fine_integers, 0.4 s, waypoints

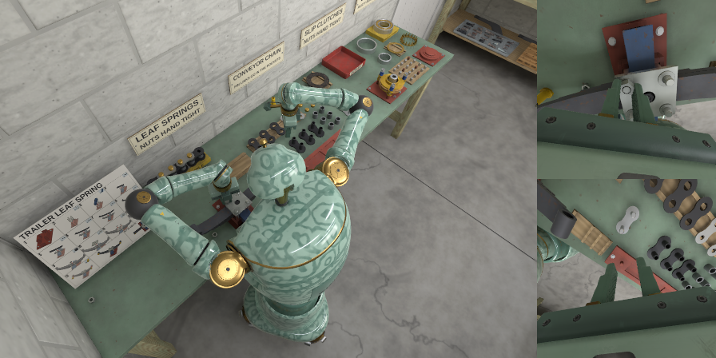R 383 -326 244, 0 0 -100, 79 -62 0, 31. L 369 35 120, 0 0 -100, -41 -91 0, 18. Base. Camera -188 339 1268, 38 -37 -85, -70 -72 0
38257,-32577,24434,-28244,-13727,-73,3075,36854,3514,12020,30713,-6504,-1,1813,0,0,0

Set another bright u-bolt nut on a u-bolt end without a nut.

38227,-32604,24437,-28242,-13726,-81,3075,36879,3445,12078,29723,-10012,-93,7,17,8,-3
